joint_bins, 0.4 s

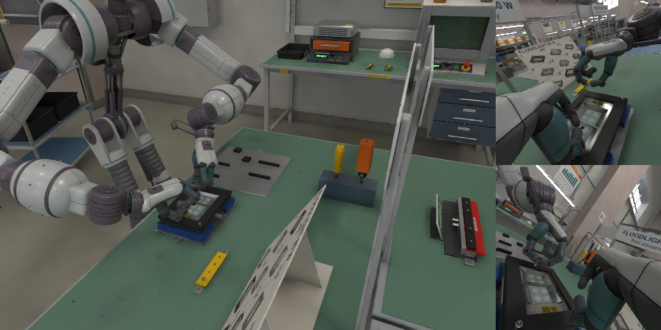R joints 20 60 -16 95 132 -45 -84, 623 -362 898, 31 48 -82, 44 69 57, 5, tips 24 40 133, 26 76 135, 9 54 93. L joints 67 21 -82 108 25 -55 63, 558 -236 877, -5 -32 -95, -83 53 -14, 0, tips 24 -46 133, 27 -69 135, 9 -55 86. Torso joints 524. Base. Camera 1209 -995 1550, -44 73 -51, 87 50 -3

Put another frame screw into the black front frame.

130 128 127 127 128 127 129 11 128 128 128 128 128 128 128 128 128 139 126 110 141 100 108 111 0 128 128 128 128 128 128 128 128 128 127 128 128 128
